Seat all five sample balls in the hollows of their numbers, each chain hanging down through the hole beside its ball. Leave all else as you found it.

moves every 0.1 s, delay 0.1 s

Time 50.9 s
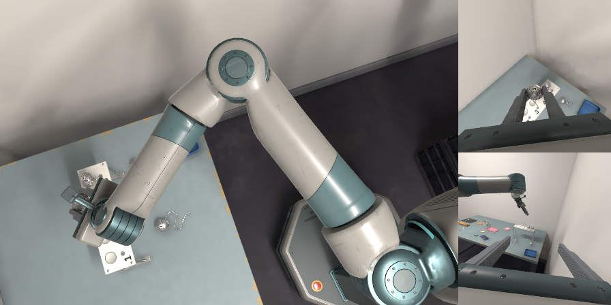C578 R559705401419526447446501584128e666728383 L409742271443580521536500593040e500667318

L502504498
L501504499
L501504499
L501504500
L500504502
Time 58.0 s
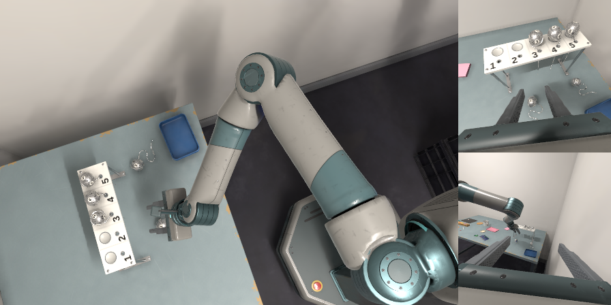C578 R559705401419526447446501584128e666728383 L442805264443582493477492597054e518704329

L519546497502481500503e523532503
L513533497501486500500e513521500
L509521498501491500500
L505510498
hold
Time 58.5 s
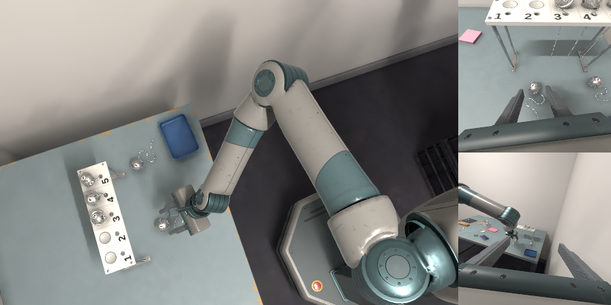C578 R559705401419526447446501584128e666728383 L449821264446582482455490589057e524714330

hold
hold
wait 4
L499500499
hold
L499500499
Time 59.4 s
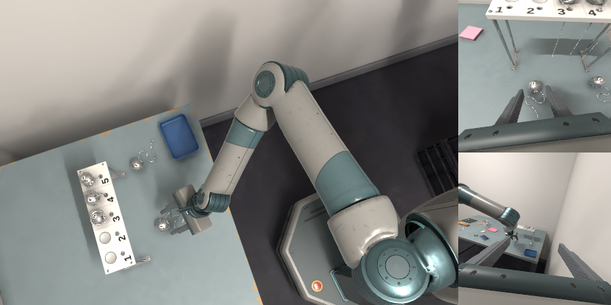C578 R559705401419526447446501584128e666728383 L449822264446582482454490588057e524714329

hold
hold
L499502498
L497505498
L493511496e498513495
L489516496e499520493
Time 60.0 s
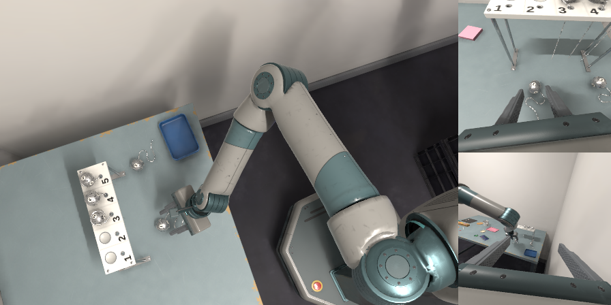C578 R559705401419526447446501584128e666728383 L448824263446582481454490588057e523715329

L487519495e498523491
L487519495
L489515495
L493512496
hold
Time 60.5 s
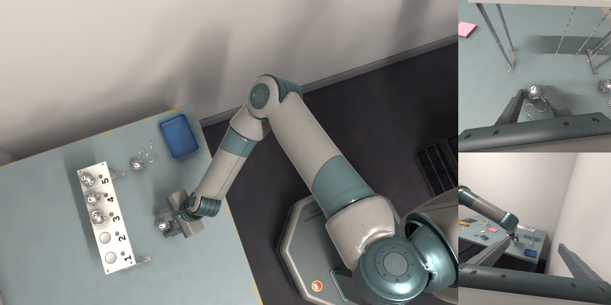C578 R559705401419526447446501584128e666728383 L443831261447582481454490588057e521723325

hold
L500500499
L500499499500500500477
hold
hold
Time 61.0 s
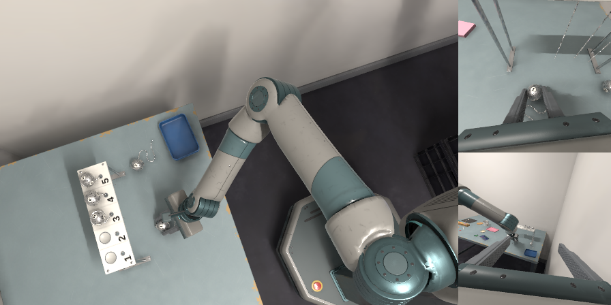C578 R559705401419526447446501584128e666728383 L442832261446582481454490588038e521724325

hold
L501499499500500500495
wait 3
L502497500
L503493500
L507486501
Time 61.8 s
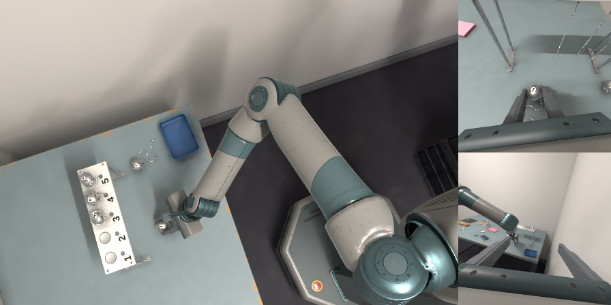C578 R559705401419526447446501584128e666728383 L443832261447582481454490588038e521723325

L510478501
L515469502
L518461503500501500500e510468515
L522454503
L524448503499501499500
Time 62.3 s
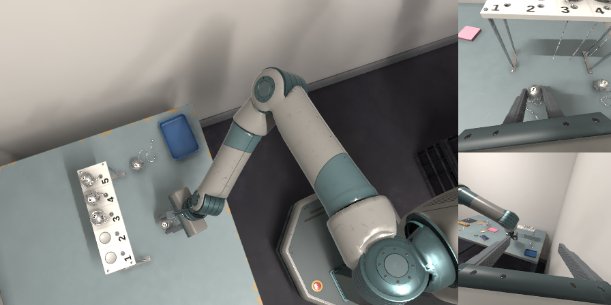C578 R559705401419526447446501584128e666728383 L448821262446582482455490589038e525714330

L524449504
L522452504
L519458503
L516464502499501499500
L512472502e508472505
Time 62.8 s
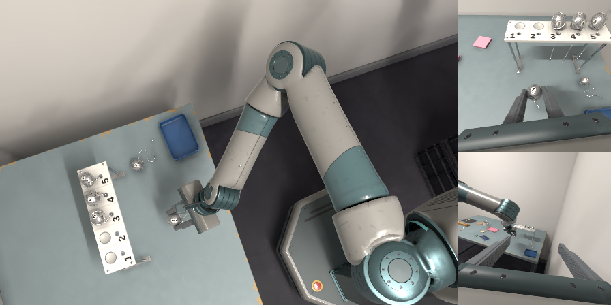C578 R559705401419526447446501584128e666728383 L457801264447583482455491589038e532698336

L509478502e505476503
L506483502e505480503
L504484501499501499500e503481502
L501483500e500482500
L499481498499502499500e496480499
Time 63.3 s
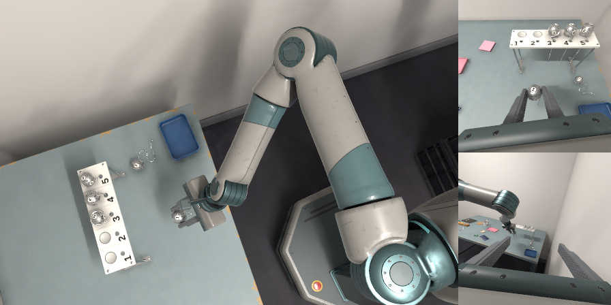C578 R559705401419526447446501584128e666728383 L460792266448583481457493590038e534689337

L495475494
L490470492499502499500
L486463488499502499500
L482457485499502499500
L477450481499502499500e472447483
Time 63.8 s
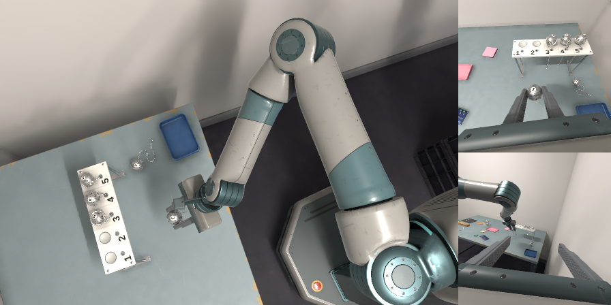C578 R559705401419526447446501584128e666728383 L457781263448584482459494591038e528677335

L474445479499503498500
L471442477499503498500
L470442476498503498500
L467444475498503499500
L465447474498503499500e477438461
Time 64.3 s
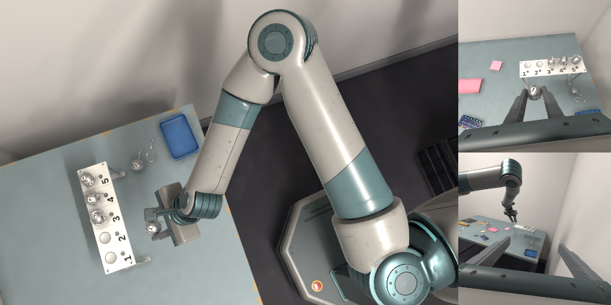C578 R559705401419526447446501584128e666728383 L445758255450585483463497593038e516651323

L461453474
L458460474499502499500
L458468474
L461476476499502500500
L466485480499501500500
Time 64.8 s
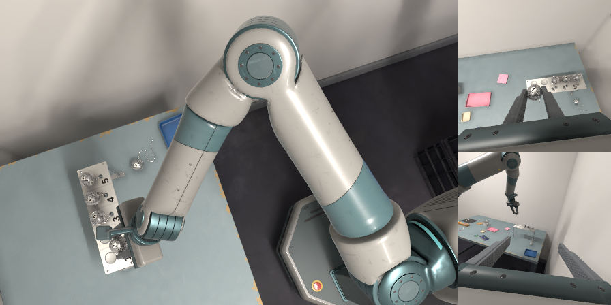C578 R559705401419526447446501584128e666728383 L429741244451586483466499594038e505632305

L472492484e481495480
L479498489e485500487
L487501493e489503492
L494504496
L498505498
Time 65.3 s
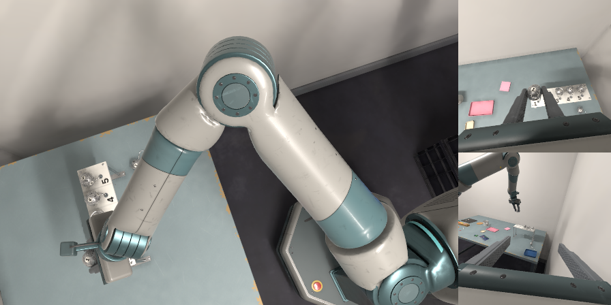C578 R558705401419526447446501584128e666728383 L418739239451586483466500594038e499631299

L501505499
L501504500
L502503499
L502502499
hold
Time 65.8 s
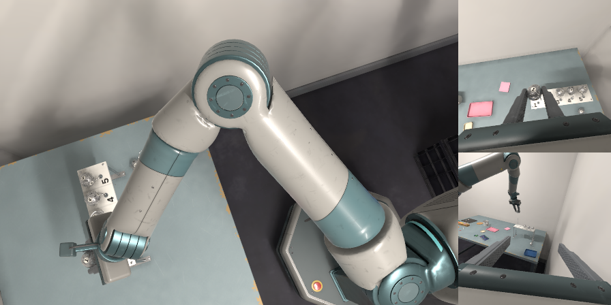C578 R558705401419526447446501584128e666728383 L418741239451585483466500594038e498633299

hold
hold
hold
hold
hold
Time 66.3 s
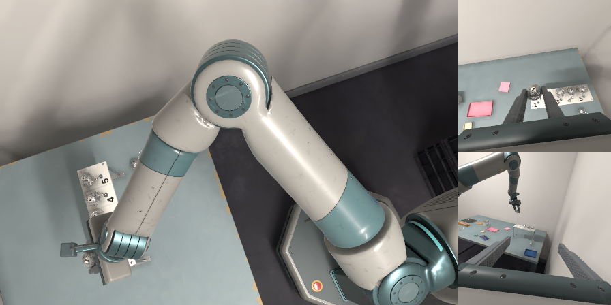C578 R558705401419526447446501584128e666728383 L418741239451585483466500594038e498633299

L503499499
hold
hold
hold
hold
